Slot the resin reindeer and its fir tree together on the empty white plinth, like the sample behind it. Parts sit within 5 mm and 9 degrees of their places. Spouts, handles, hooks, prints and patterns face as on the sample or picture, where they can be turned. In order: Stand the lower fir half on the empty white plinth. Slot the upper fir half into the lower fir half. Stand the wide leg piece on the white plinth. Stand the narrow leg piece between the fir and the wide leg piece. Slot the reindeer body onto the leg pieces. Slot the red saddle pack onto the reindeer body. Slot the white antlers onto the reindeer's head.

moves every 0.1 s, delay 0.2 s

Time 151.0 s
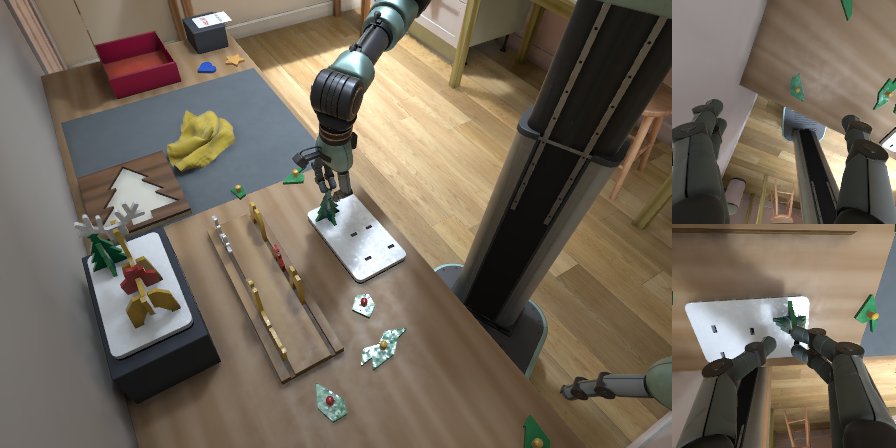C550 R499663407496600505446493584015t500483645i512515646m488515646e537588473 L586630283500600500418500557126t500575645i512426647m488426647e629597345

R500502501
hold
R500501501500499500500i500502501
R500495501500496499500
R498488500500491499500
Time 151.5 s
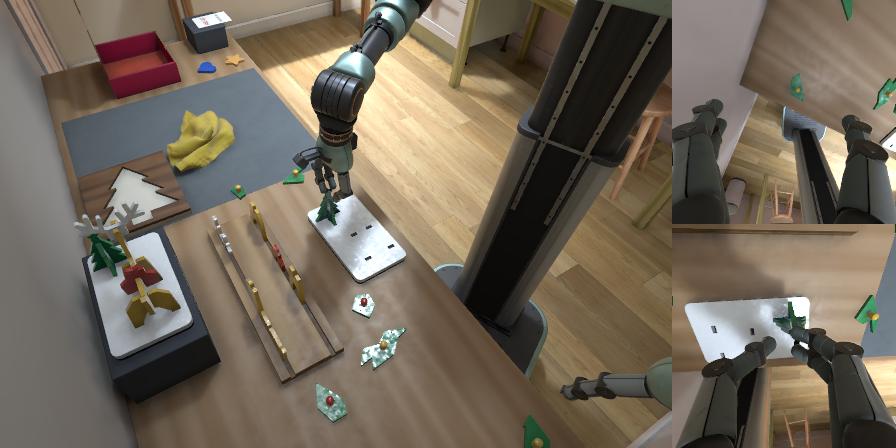C550 R499663407496600506446493584015t500483645i512515647m488515646e537588472 L586630283500600500418500557126t500575645i512426647m488426647e629597345

R495483500499486499500
R493482500499483500500i500499499m500499499
R490487499499481500500
R488494499500481499500
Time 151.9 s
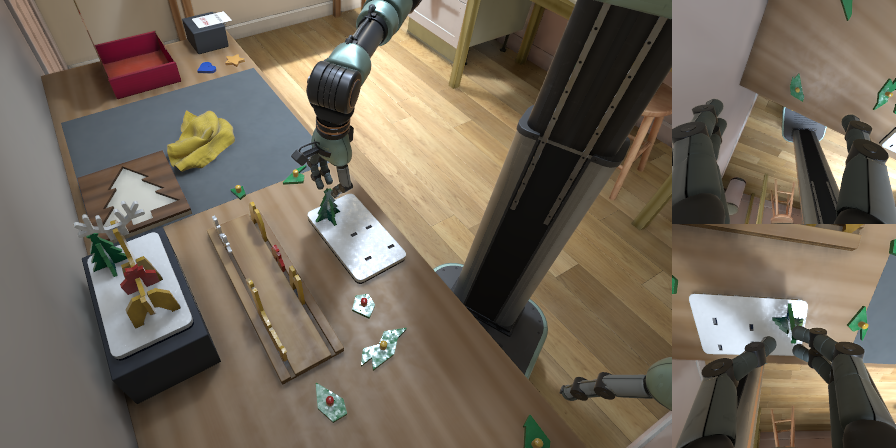C550 R497659406496600505434494575017t500483645i512517647m488517647e534586474 L586630283500600500418500557126t500575645i512426647m488426647e629597345

R484498498500480499500
R481499497500481500500
R478499497499481500500
R476499497500481500500
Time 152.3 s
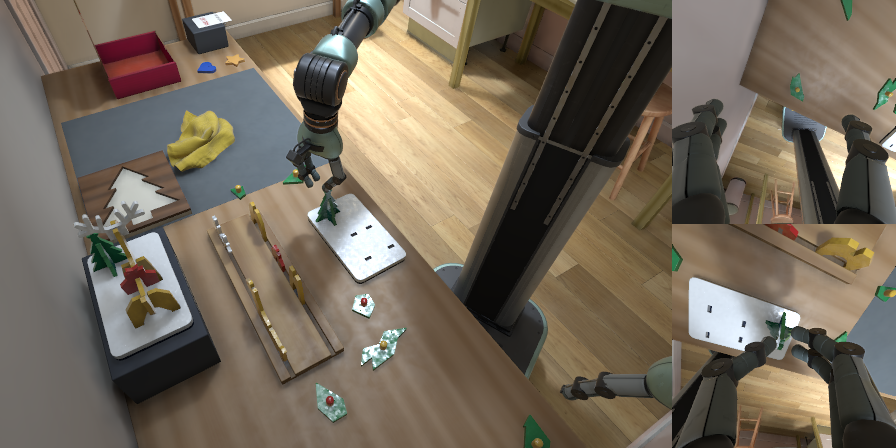C550 R491657406496600503416495554016t500483645i512516646m488516646e527583475 L586630283500600500418500557126t500575645i512426647m488426647e629597345

R476499497500481500500
R477499497500481500500
R476499497499481500500
R475499497499481501500
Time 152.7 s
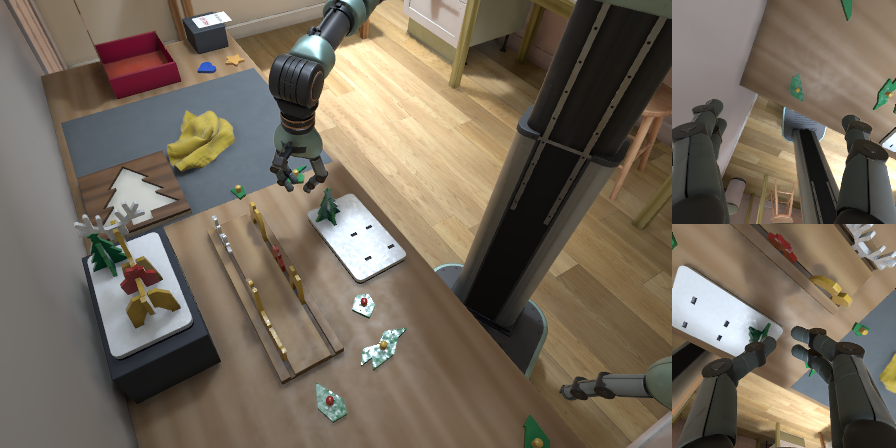C550 R481657404496600502405495530016t500483645i512516646m488516646e519582473 L586630283500600500418500557126t500575645i512426647m488426647e629597345

R476499497500481501500
R476499497500480501500
R479499497500480500500
R480499498500481501500
